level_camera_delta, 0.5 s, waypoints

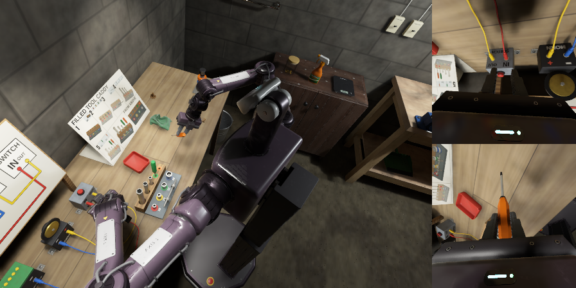R -56 945 765, -36 92 -13, 90 38 19, 23. L -357 962 383, -56 76 33, -51 -1 -86, 27. Base. Camera 1100, 10 79 60, 99 -13 0

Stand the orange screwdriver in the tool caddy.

R446462409451542481477 L500500500 B500500500
